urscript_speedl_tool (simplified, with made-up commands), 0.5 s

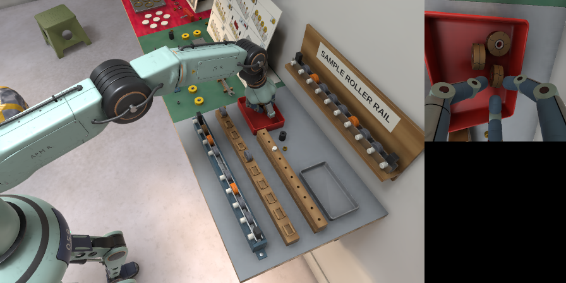R 143 738 653, 29 95 11, 95 -27 -16, 23, tips 0 -20 146, 17 10 146, -17 10 146. Base. Camera 778, -4 81 58, 100 5 0

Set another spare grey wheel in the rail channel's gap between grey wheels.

speedl(in_tool([-0.072, 0.011, -0.121, 0.13, -0.08, 0.00]), a=5)
rq_move(213)
set_thumb([0.000, 0.000, 0.000])
set_index([0.000, 0.000, 0.000])
set_middle([0.000, 0.000, 0.000])
set_base([0.000, 0.000, 0.000])
